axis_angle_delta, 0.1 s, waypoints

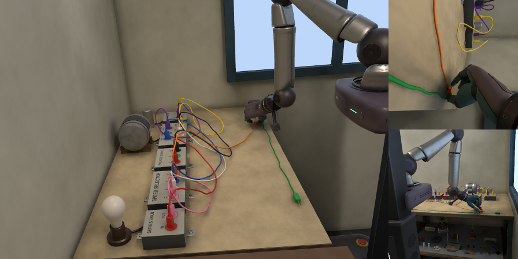R 346 -351 14, -20 -70 -68, 96 -27 0, 11, tips 15 29 124, 15 65 126, 7 44 74, -10 40 66, -21 39 59. Base. Camera 600 985 580, 0 -92 -40, -100 3 -8

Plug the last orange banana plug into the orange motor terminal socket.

position: 0.1 0.1 0.0; rotation: 0.82 0.12 0.56 0.6; gripper: 1.2; thumb: -0.1 0.0 0.0; index: -0.1 0.0 0.0; middle: 0.0 0.0 -0.1; ring: 0.0 0.0 0.0; little: 0.0 0.0 0.0
base: -0.1 0.0 0.0
